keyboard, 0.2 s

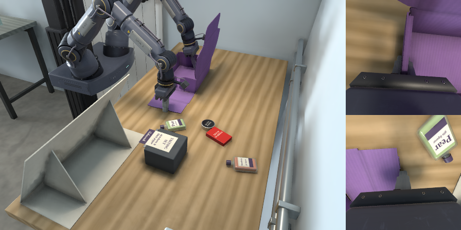R -31 674 889, -2 100 -6, -38 -6 -92, 0. L 128 669 1287, 28 95 -11, -37 0 -93, 10. Base. Camera 1459, 0 62 78, 100 0 0

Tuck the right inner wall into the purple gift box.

R> d1 r15 w3 L> w1 x1
